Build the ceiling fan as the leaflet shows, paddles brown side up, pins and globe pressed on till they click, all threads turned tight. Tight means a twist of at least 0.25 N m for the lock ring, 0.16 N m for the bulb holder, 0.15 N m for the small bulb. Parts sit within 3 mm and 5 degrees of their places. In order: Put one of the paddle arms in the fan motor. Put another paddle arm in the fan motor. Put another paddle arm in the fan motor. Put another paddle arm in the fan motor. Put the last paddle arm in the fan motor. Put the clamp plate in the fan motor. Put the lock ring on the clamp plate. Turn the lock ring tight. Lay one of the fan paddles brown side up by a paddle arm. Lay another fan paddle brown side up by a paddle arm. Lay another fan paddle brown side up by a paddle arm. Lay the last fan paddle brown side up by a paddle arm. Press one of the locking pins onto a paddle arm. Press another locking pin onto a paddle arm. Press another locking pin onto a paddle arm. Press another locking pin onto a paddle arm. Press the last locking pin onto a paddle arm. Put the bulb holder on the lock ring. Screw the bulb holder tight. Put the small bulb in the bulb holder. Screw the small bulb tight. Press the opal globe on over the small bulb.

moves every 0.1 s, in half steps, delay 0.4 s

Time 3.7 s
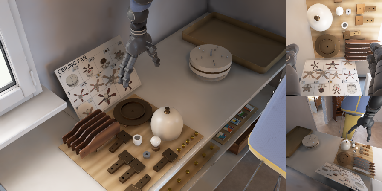C542 R486709515500600500425500434152t500408677i515590678m485590678e576590573

B481549512
B484541511
B487534509
B490526506
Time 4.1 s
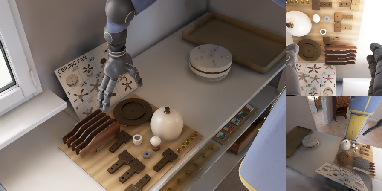C542 R469709482500600500428500430152t500408677i515590678m485590678e556590545

B493517504
B497508502
hold
hold
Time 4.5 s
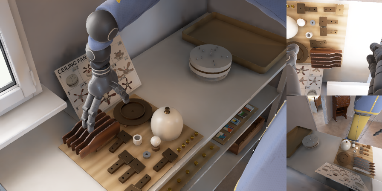C542 R458709461500600500430500428152t500408677i515590678m485590678e543590524

hold
hold
hold
hold
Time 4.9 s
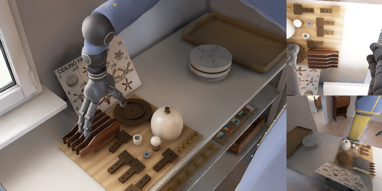C542 R457709457500600500431500428152t500408677i515590678m485590678e540591519

hold
hold
R504482498500496500500t500502500i500498500m500498500e505476493
R512474499500490500500t500511500i500489500m500489500e513462493
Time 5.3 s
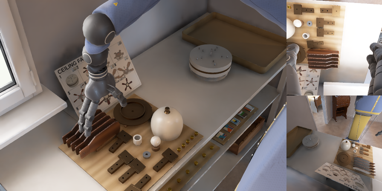C542 R457709457500600500431500428152t500408677i515590678m485590678e540590519

R530506501500474500500t500512500i500488500m500488500e517490513
R549554508500458500500t500511499i500489499m500489499e517522529
R557580513500450500500t500508499i500490499m500490499e517534537
R562586515500446500500t500506500i500489500m500489500e515536535
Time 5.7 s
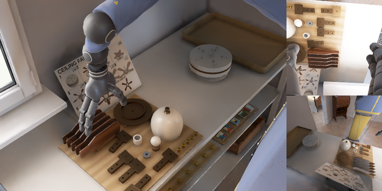C542 R457707458500600500432500426152t500410677i515589678m485589678e541588519

R562586515500446500500t500506500i500488500m500488500e515536533
R561586511500446500500t500506500i500488500m500488500e515538533
R561584511500446500500t500507500i500488500m500488500e513538529
R561584513500448500500t500508500i500488500m500488500e513542529
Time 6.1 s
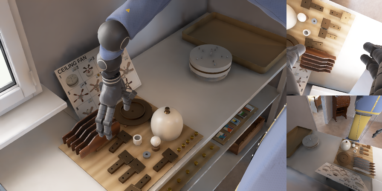C542 R468719460500600500459500409126t500424676i515573678m485573678e545589523

R561586513498448500500t500508500i500488500m500488500e512544527
R559584513498448500500t500509500i500488500m500488500e510542523
R559582513500448500500t500509500i500488500m500488500e508542521
R559584513500446500500t500510500i500488500m500488500e508546521
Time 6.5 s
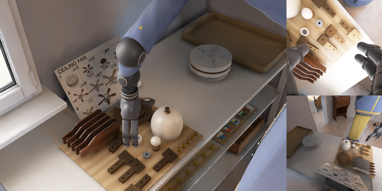C542 R482739464500600500500500400105t500432677i515559678m485559678e548596529

R561584513500446500500t500510500i500488500m500488500e515564529
R557582511500450500500t500510500i500488500m500488500e528588544
R549578510500458500500t500512500i500495500m500495500e528598540
R537570507500468500500t500512500i500495500m500495500e529596536
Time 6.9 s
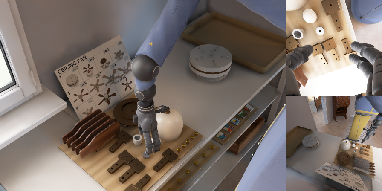C542 R495758467500600499539499408080t500442677i515544678m485544678e550605534

R520554502500482500500t500512500i500498500m500498500e524584526
R508538499t500503499i500496499m500496499e515558515
R500518496502498500500t500516496i500486497m500486497e503530508
R500504496t500503500i500499500m500499500e502512502
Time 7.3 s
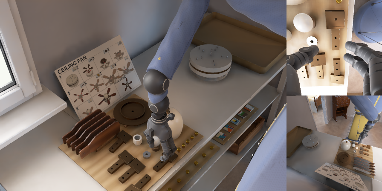C542 R507776471501600499569498427055t500455677i515533678m485533678e554622541

Rt500516496i500490497m500490497e502502502
Rt500497502i500507502m500507502
R500498498
R502516496
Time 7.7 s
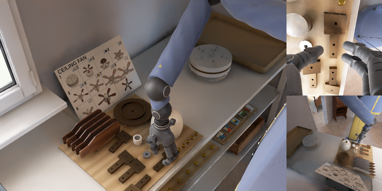C542 R509784471501600499573498432034t500468675i515525677m485525677e557635545

R500528496
R498536496500500502500i500501500m500501500
R500536498
R502528496e498520498
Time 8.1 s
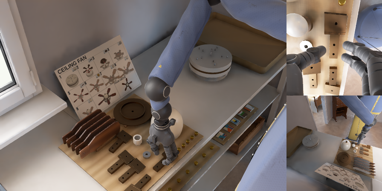C542 R509784471501600499573498432038t500469676i515529678m485529678e557635545

R500516498
R500506498
hold
hold
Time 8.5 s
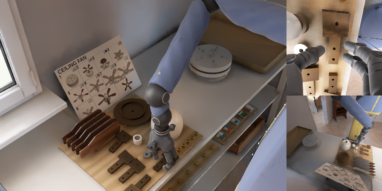C542 R508792471501600499573499432041t500468677i515531678m485531678e556642544

Rt500504500i500495500m500495500
Rt500512500i500487500m500487500
Rt500512500i500488500m500488500
Rt500503499i500498499m500498499
Rt500505498i500497498m500497498
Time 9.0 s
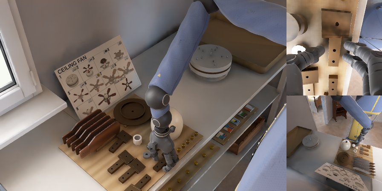C542 R508794471500600499573499432041t500467677i515531678m485531678e555643544

Rt500511495i500493496m500493496
Rt500514494i500489496m500490496
Rt500513495m500490497
Ri500489497m500489497
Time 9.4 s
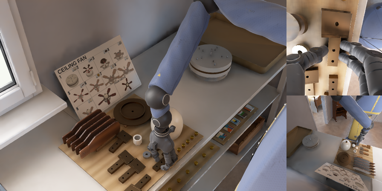C542 R508794471500600499573499432024t500475677i515522679m485521679e555643544

hold
hold
hold
hold
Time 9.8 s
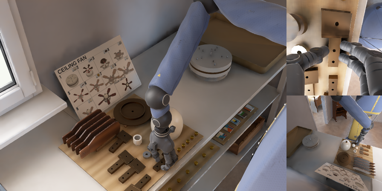C542 R508794471501600499573499432021t500478675i515521677m485521677e555643544

R499496494
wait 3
R500474498
R502448500
R504418504500504500500
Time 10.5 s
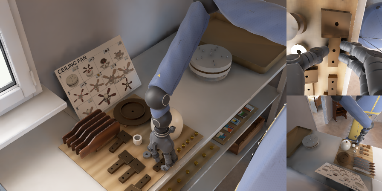C542 R508794470500600499573499432021t500477675i515521677m485520677e555643543

R509396511500508498500e530422517
R517384529500514498500e546412522
R526386548500522498500e573414536
R538402571500532498500e596430544
